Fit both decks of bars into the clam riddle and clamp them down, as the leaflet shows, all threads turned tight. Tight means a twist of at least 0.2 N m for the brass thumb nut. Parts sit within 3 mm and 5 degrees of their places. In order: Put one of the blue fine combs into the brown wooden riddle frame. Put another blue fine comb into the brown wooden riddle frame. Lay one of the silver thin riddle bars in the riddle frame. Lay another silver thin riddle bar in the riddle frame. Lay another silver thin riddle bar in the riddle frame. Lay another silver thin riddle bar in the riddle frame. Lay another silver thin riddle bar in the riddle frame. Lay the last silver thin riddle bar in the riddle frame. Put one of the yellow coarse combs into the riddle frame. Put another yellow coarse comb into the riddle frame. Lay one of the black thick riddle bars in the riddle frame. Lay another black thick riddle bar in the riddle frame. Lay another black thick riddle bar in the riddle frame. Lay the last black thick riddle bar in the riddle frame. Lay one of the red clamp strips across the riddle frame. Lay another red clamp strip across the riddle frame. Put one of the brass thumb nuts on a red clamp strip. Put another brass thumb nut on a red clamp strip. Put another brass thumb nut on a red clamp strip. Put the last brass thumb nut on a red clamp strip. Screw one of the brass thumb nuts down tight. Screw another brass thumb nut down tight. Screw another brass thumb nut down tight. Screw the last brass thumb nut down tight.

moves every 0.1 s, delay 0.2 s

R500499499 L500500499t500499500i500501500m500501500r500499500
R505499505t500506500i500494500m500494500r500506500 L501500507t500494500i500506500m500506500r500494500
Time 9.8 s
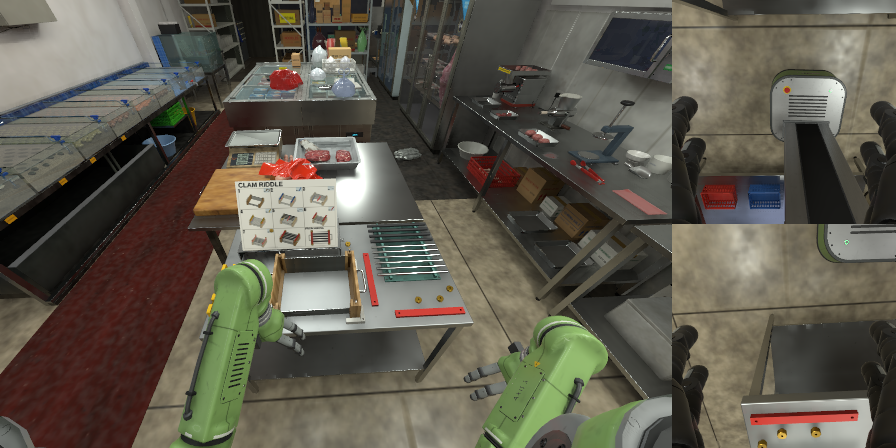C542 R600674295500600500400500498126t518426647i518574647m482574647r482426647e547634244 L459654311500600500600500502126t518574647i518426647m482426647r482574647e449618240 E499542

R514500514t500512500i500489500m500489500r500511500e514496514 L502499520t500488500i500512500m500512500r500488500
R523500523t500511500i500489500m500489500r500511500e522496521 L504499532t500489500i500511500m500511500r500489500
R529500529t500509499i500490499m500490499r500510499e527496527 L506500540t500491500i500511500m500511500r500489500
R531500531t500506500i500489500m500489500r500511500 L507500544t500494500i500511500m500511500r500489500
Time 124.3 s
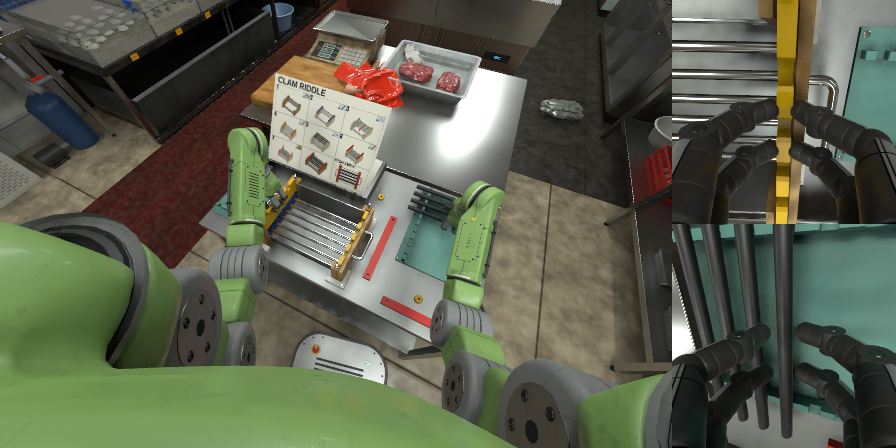C560 R598681360517593534458537417018t518483646i518517647m482517647r482483647e561635267 L446669369502600500411502545006t518511646i518489646m482489645r482511645e450618292 E513560

Lt500524502i500501500m500501500r500515504
Lt500523499r500515502
Lt500518499r500516501
Lt500512500r500516501
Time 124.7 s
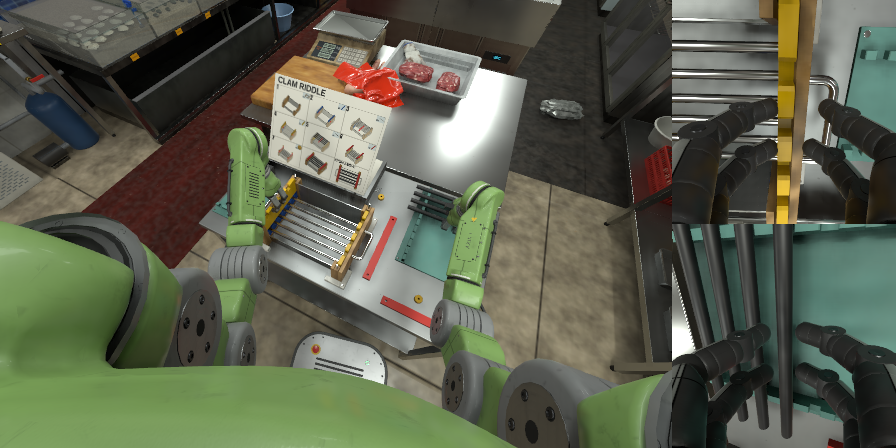C560 R598681360517593534458537417018t518483646i518517647m482517647r482483647e561635267 L446669369502600500411502545034t518538649i518488646m482488646r482526649e450618293 E513560

Lt500507500i500502499m500502499r500516500
Lt500507500r500516499
hold
hold
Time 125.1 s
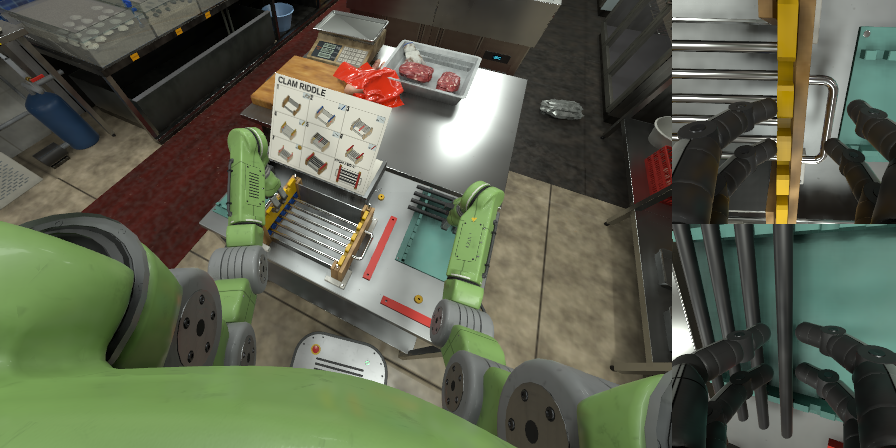C560 R598681360517593534458537417018t518483646i518517647m482517647r482483647e561635267 L446669369502600500411502545054t518557648i518488647m482488647r482545650e450618292 E513560

hold
L500503499
L500507499
L499509500
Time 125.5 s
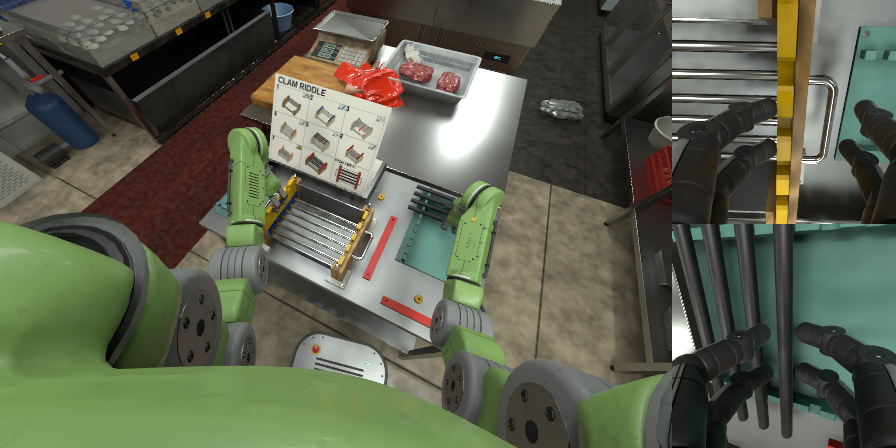C560 R598681360517593534458537417018t518483646i518517647m482517647r482483647e561635267 L446669369502600500411502545059t518562648i518487646m482487646r482556649e451619292 E513560

L499507500t500507499r500513497
L499504499
L500501498t500506499r500512497
L502495497t500506499r500508498
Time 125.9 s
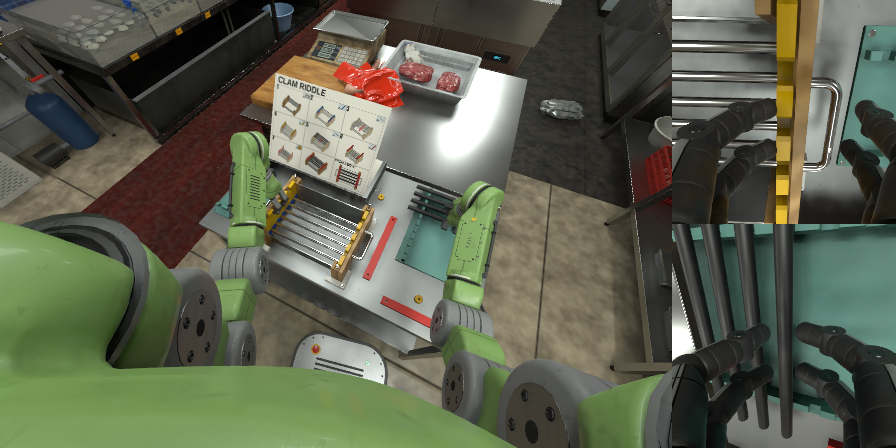C560 R598681360517593534458537417018t518483646i518517647m482517647r482483647e561635267 L446673369502600500411502545061t518564648i518487646m482487646r482559649e451620292 E513560

L504489497t500506499r500506499
L504485497t500506499r500505499
L502484498t500506498r500505499
L501489499t500508497r500504499
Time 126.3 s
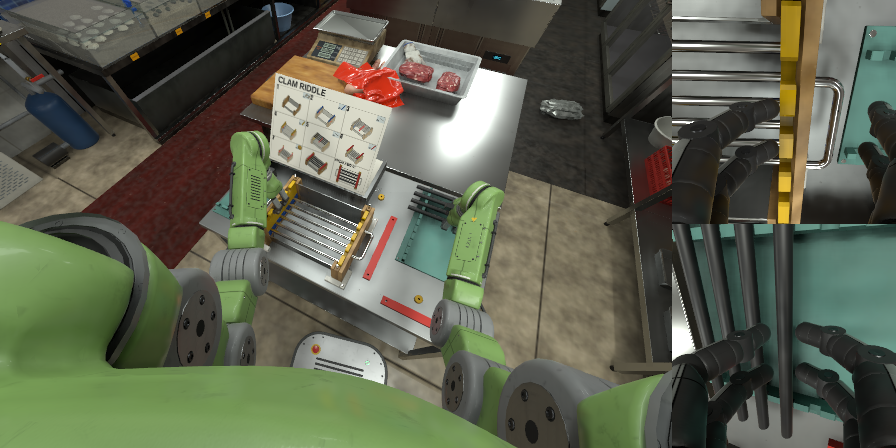C560 R598681360517593533458537417018t518483646i518517647m482517647r482483647e561635267 L447671368502600500411502545068t518573647i518489646m482489646r482573646e451619292 E513560

L500496499r500503499
hold
Rt500499500i500502500m500501500r500498500 Lt500496502i500493501m500493501r500494503
R501506501t500498500m500502500 L492497500t500484503i500486501m500486501r500488502
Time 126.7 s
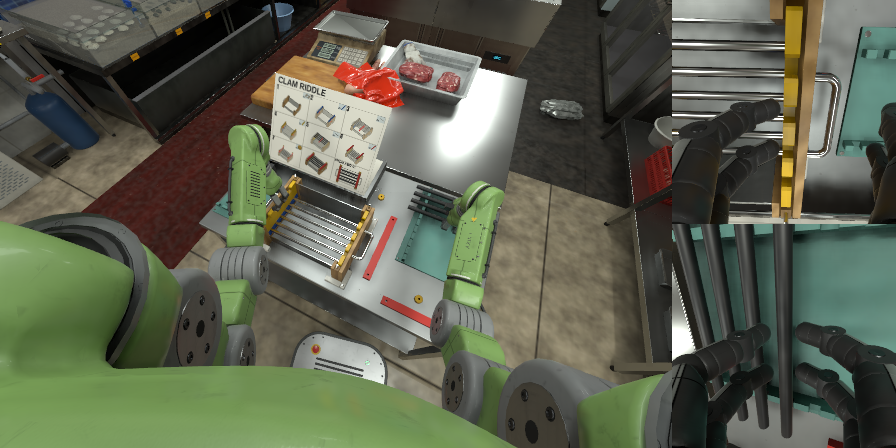C560 R598681360517593534458537417018t518483646i518517647m482517647r482483647e561635267 L448667368502600500411502545078t518583643i518489646m482489646r482578644e451618292 E513560

R503515504 L481493500t500480503r500484502
R504519505 L468489501t500484501r500487500
R504518506 L459487501500500501500t500487500r500488500
R502512504 L454487501t500486500r500488500
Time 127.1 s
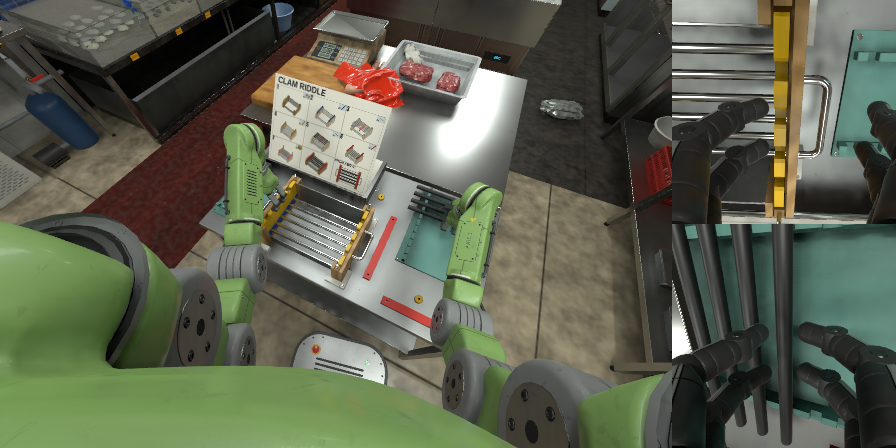C560 R599684361517593533458537417021t518481646i518518647m482518647r482482647e562635268 L444665368503600500411502545073t518568647i518478647m482478647r482566647e450617293 E513560

L453485502500500501500t500484500r500488500
R500500499 L453485501t500483500r500488500
L454486501500500502500t500487500r500488500
L461488501t500489500r500488500
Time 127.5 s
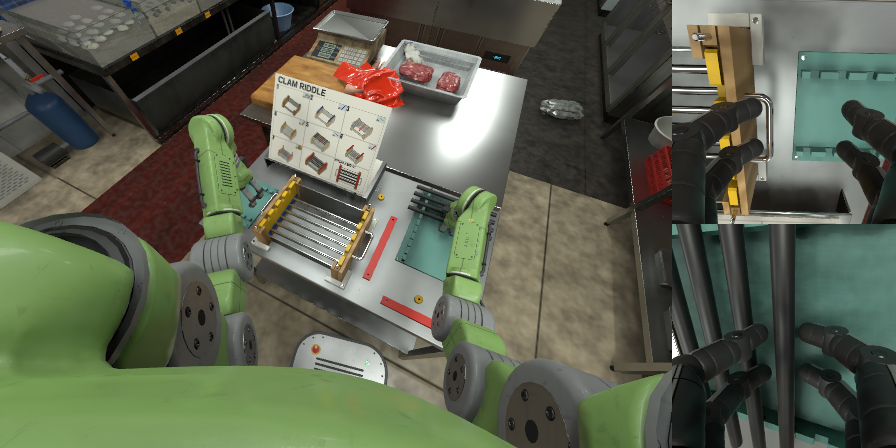C560 R600690363517593533458537417022t518481646i518519647m482519647r482481647e563635269 L423659369502600500411502545055t518546647i518475647m482475647r482549647e441611297 E513560

R500499499 L472490500t500488500r500488500
L484493500t500489500r500488500
L494497499t500494500r500488500
Lt500496499i500505499m500505499r500496499
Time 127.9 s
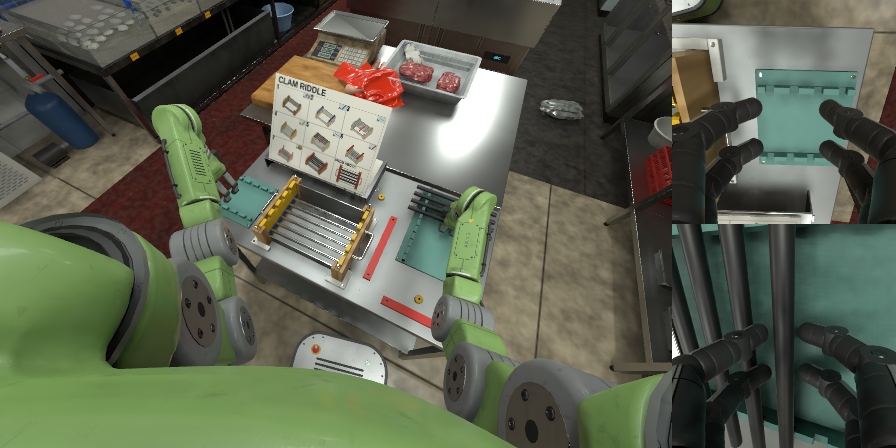C560 R600690363517593533458537417022t518481646i518519647m482519647r482481647e563635269 L408655370501600500411501545039t518530647i518475647m482475647r482535647e436607300 E513560

Lt500499500i500499500m500499500r500496500
Rt500501500i500499500m500498500r500501500 Li500499500m500499500
Rt500505500i500495500m500494500r500505500 L501499499
hold
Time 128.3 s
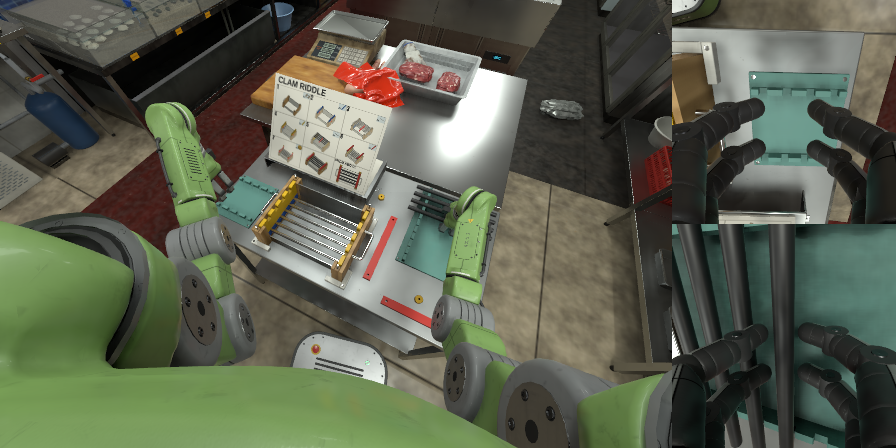C560 R600690363517593534458537417022t518481646i518519647m482519647r482481647e563635269 L407654370500600500411501545032t518525647i518477646m482477646r482527646e435607300 E513560

Rt500504500i500496500r500504500 Lr500499500
Rt500503499i500494498m500493498r500506498
Rt500508496i500486494m500486493r500513494
Rt500511495i500483492m500482492r500517492
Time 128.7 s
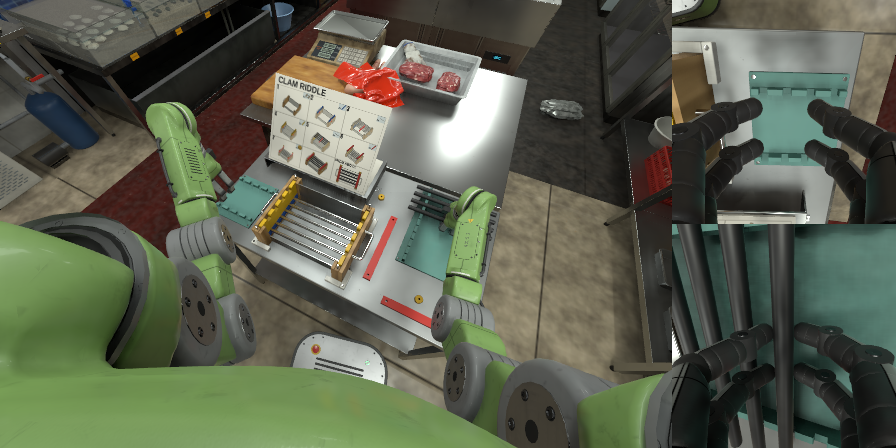C560 R600690363517593534458537417014t518485647i518515647m482515647r482485647e563635269 L407654370500600500411500545034t518525647i518476647m482476646r482526647e436607300 E513560

Ri500485494m500484493r500516493
Rt500511495i500484493m500483492r500518492
Rt500512494i500483492m500482491r500519491
Rt500512495i500482492m500481491
Rt500513494i500481491m500480490r500521490
R498490499i500480491
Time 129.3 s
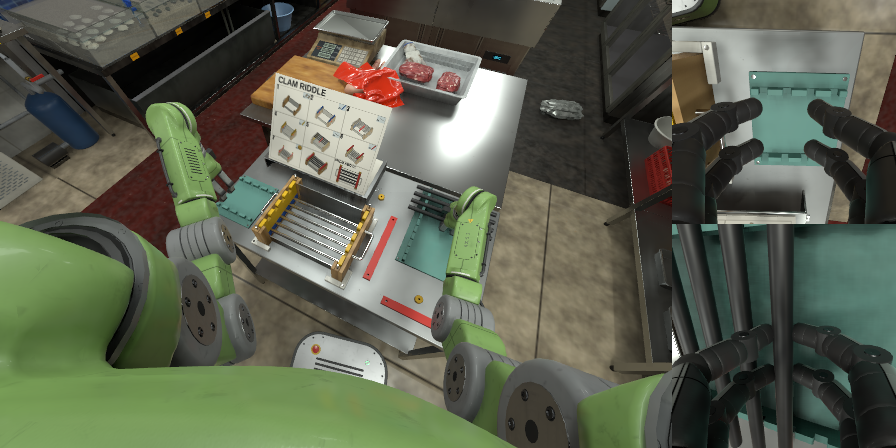C560 R600690363517593533458537417010t518487645i518513646m482512646r482486646e563635269 L407654370500600500411500545034t518525647i518475647m482476646r482525647e436607300 E513560

R495478499
R480473500
R462476502
R451478503
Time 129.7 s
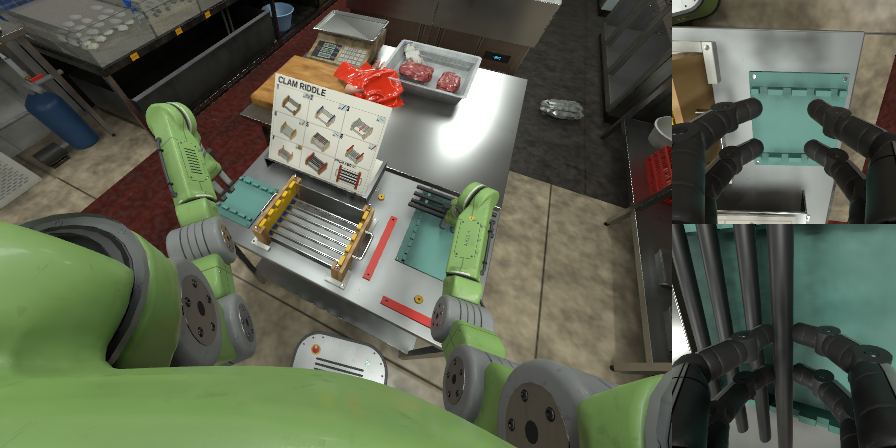C560 R598684363517593534458538417010t518487645i518512646m482512646r482486646e562634269 L407654370500600500411500545034t518525647i518475647m482476646r482525647e435607300 E513560

R447479503499500501500
R448479503
R448479502
R448479502
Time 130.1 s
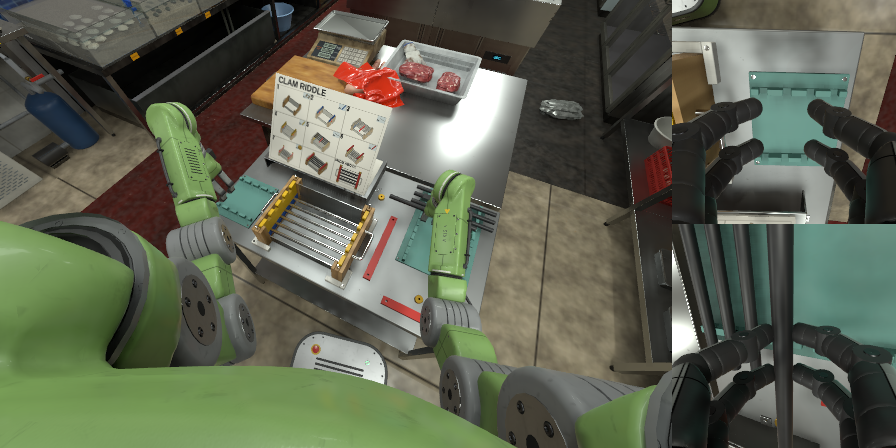C560 R577675365517593533458537417010t518487645i518512646m482512646r482486646e556634269 L407654370500600500411500545034t518525647i518475647m482476646r482525647e436607300 E513560

R448478503499500501500
R448478503
R448479503
R448482502
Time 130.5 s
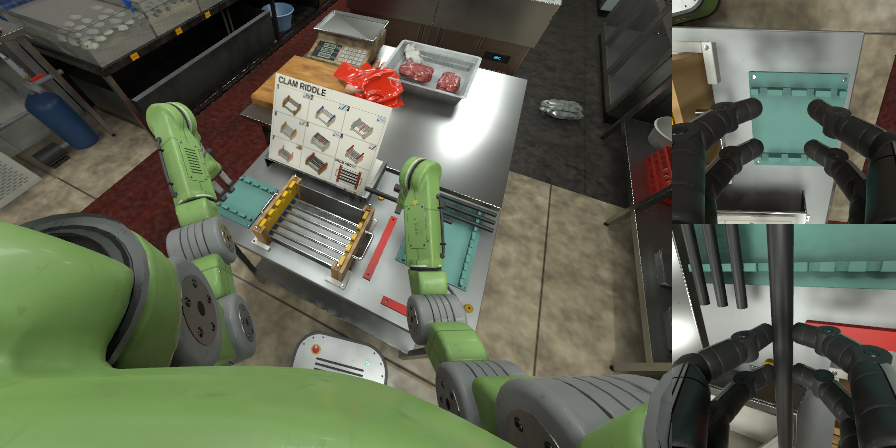C560 R554665366516593533458537417010t518487645i518512646m482512646r482486646e549632272 L407654370500600500411500545034t518525647i518475647m482476646r482525647e436607300 E513560

R447485502499500501500
R447491502
R446498503
R446505503
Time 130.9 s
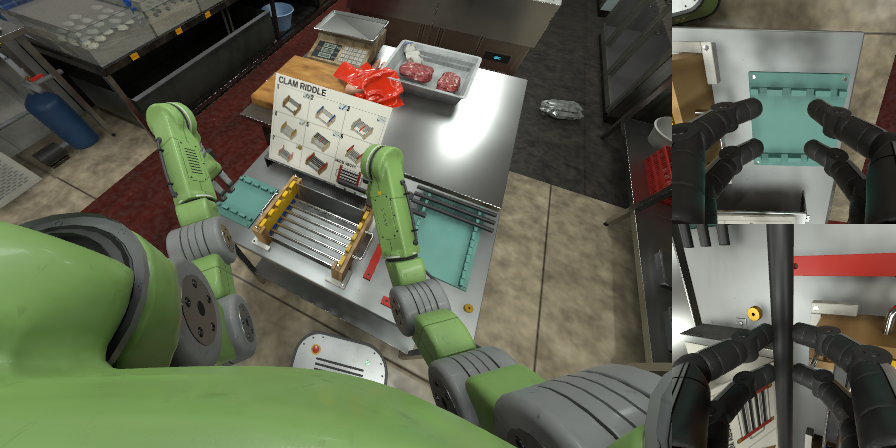C560 R531659368516593532458536417010t518487645i518512646m482512646r482486646e540628277 L407654370500600500411500545034t518525647i518475647m482476646r482525647e436607300 E513560

R446509502
R447512502499500501500
R447513502
R455511502
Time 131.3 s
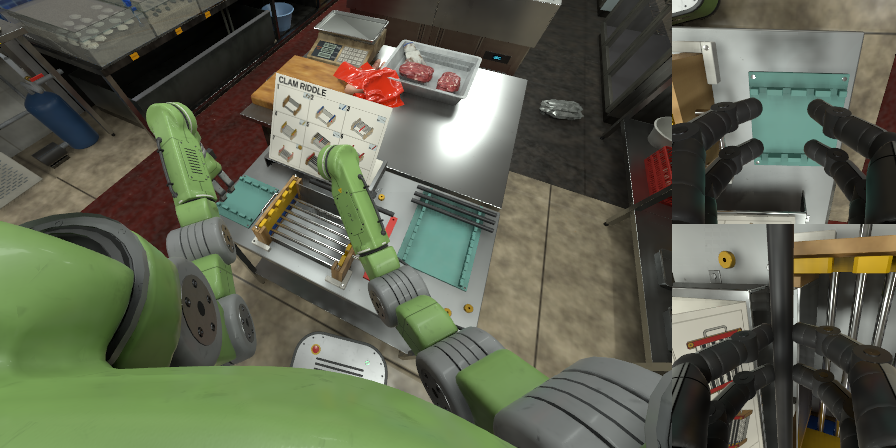C560 R505662369516594530457535416010t518487645i518512646m482512646r482486646e527622283 L407654370500600500411500545034t518525647i518475647m482476646r482525647e436607300 E513560

R465508501
R481504500
R494501499
hold
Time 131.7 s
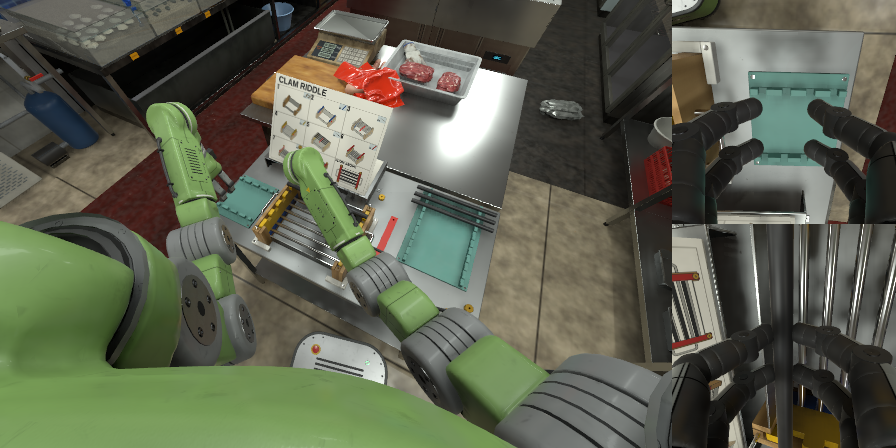C560 R489666370516594530457534416010t518487645i518512646m482512646r482486646e519618286 L407655370500600500411500545034t518525647i518475647m482476646r482525647e437607300 E513560

hold
hold
hold
R501505499
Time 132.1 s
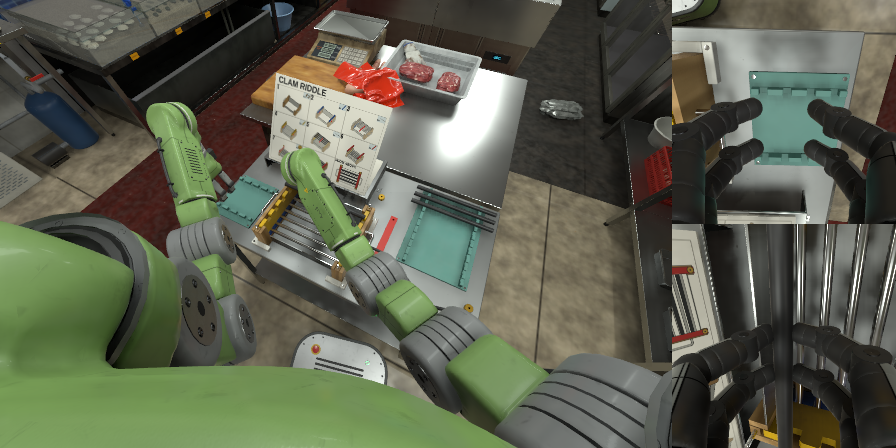C560 R489666370516594530457534416010t518487645i518512646m482512646r482486646e519618286 L407654370500600500411500545034t518525647i518475647m482476646r482525647e436607300 E513560

R501511498
R501512498
R501510498
R501509499
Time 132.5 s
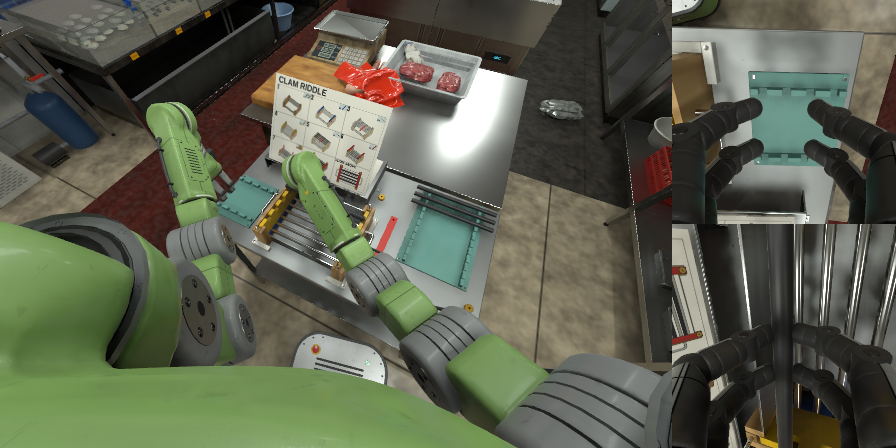C560 R489670370516594530457534416010t518487645i518512646m482512646r482486646e519618285 L407654370500600500411500545034t518525647i518475647m482476646r482525647e436607300 E513560

R501508499
R501505498t500514494m500481492r500522490
hold
hold
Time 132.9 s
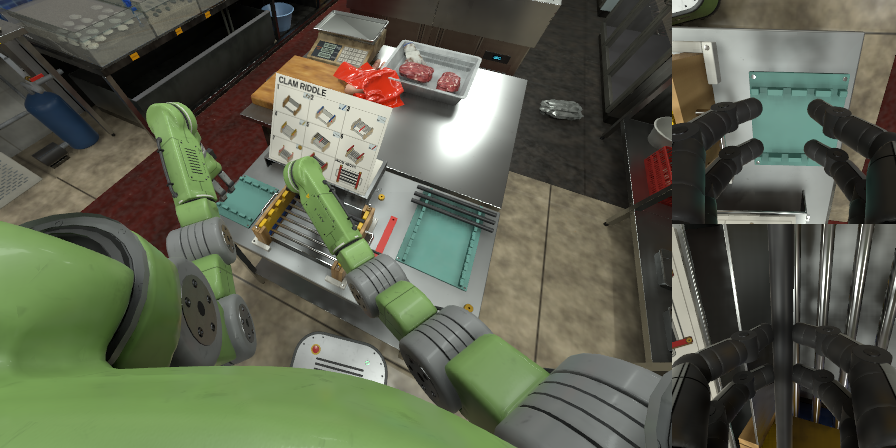C560 R489673371515594531457534416010t518487646i518512646m482512645r482486646e519619285 L407654370500600500411500545034t518525647i518475647m482476646r482525647e436607300 E513560

hold
hold
hold
R501498499
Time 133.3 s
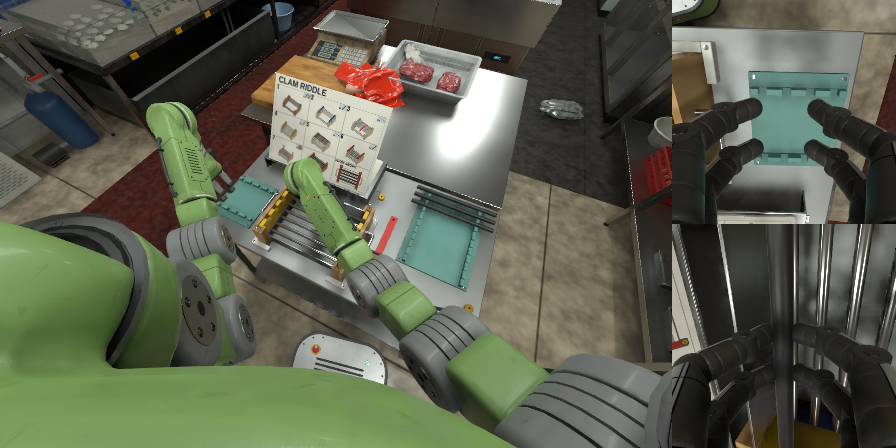C560 R489674370516594530457534416010t518487646i518513646m482513646r482487646e520620285 L407654370500600500411500545034t518525647i518475647m482476646r482525647e436607300 E513560

R501498499t500513494i500481491r500521490
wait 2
Rt500507497i500490496m500490496r500511496
Rt500500501i500499500m500499500r500501500
Rt500499500i500501500m500501500r500499500
Rt500499500i500501500m500501500r500499500
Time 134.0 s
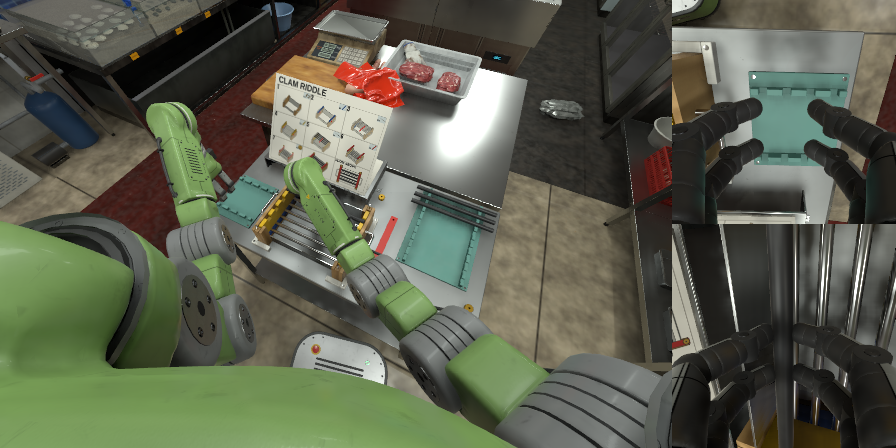C560 R489674370516594530457534416012t518486646i518513646m482513646r482486646e520619285 L407654370500600500411500545034t518525647i518475647m482476646r482525647e436607300 E513560

Rt500498499i500502499m500502499r500498499
hold
hold
hold
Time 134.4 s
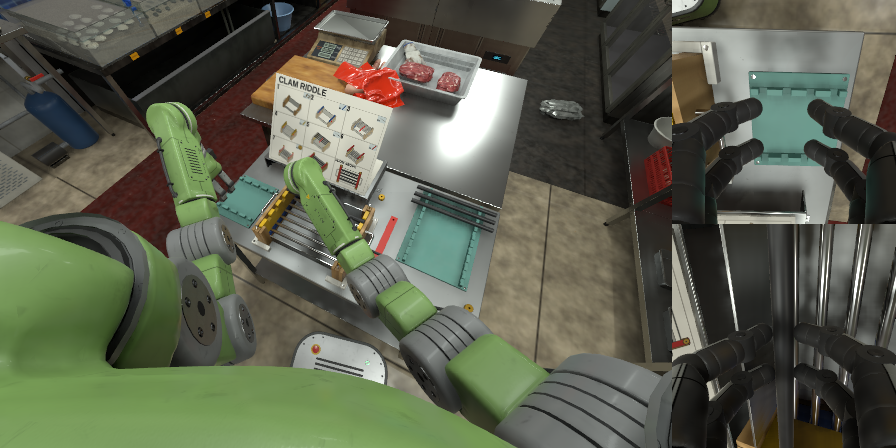C560 R489674370516594530457534416016t518484646i518516646m482516646r482484646e520619285 L407654370500600500411500545034t518525647i518475647m482476646r482525647e436607300 E513560

R501493497i500502501m500502501r500499501
R501482494t500499501m500503501r500498501
R510474494t500498501i500502501
R526470496
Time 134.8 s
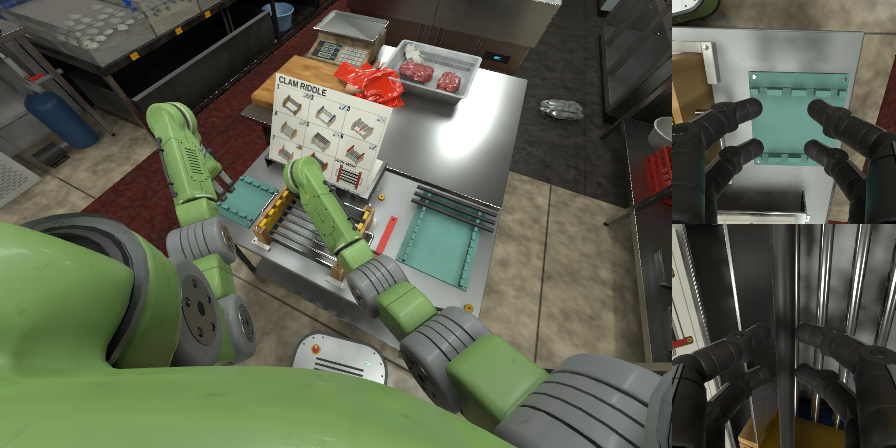C560 R489672370515594531457534416018t518483645i518517646m482517646r482483646e520620285 L407654370500600500411500545034t518525647i518475647m482476646r482525647e436607300 E513560

R541474498500500500500i500501500
R549481499
R553487499500500499500i500501500
R553490499
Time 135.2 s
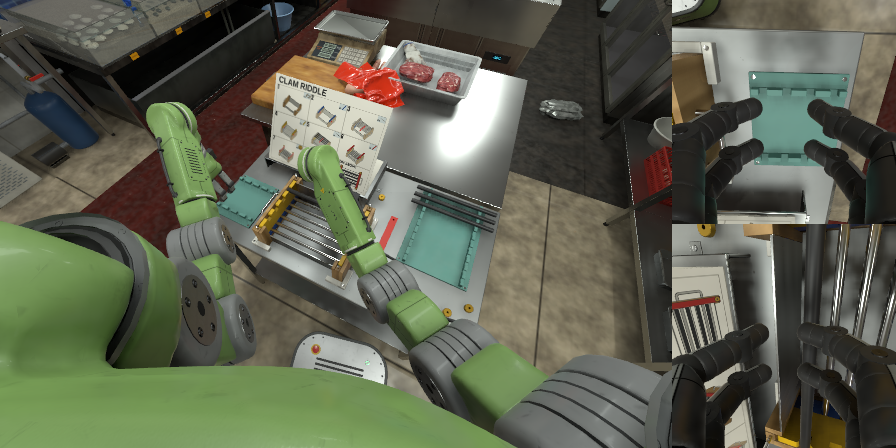C560 R501661369515594531458535416021t518481646i518518646m482519646r482482646e525621283 L407654370500600500411501545034t518525647i518475647m482476646r482525647e436607300 E513560

R553494499
R554498498
R553504498501500499500
R553509498
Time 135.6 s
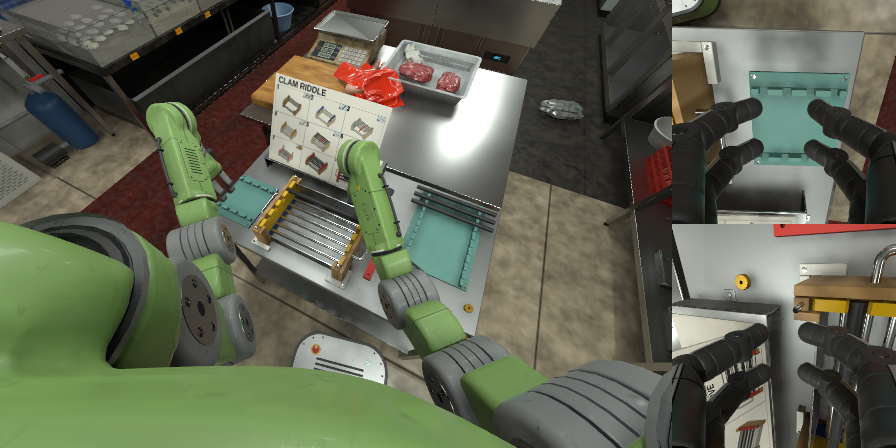C560 R524657369515594531458535416022t518481646i518519646m482519646r482482646e535625280 L407654370500600500411501545034t518525647i518475647m482476646r482525647e436607300 E513560

R552513498
R551515499
R550516499
R550516498
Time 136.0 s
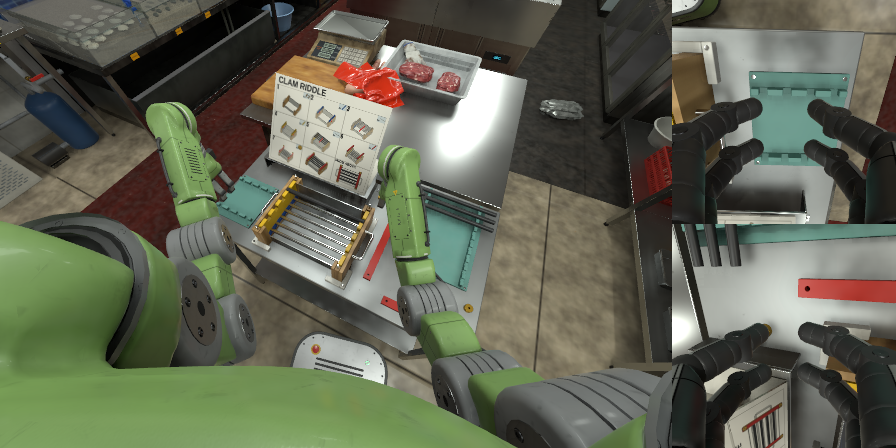C560 R549663369515593532458536416022t518481646i518519646m482519646r482482646e546629276 L407654370500600500411500545034t518525647i518475647m482476646r482525647e436607300 E513560

R550516498501501499500
R550517498
R551516498
R551516498
